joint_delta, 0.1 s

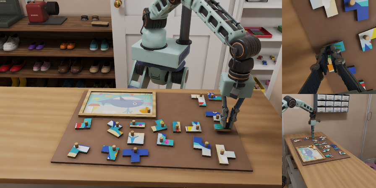R joints -39 54 19 63 -17 66 39, 454 476 57, 0 0 -100, 32 -95 0, 10. Torso joints 309. Base. Camera 1217 507 618, -76 -37 -54, -44 90 0

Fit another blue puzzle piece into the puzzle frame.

R515469510524503509471490
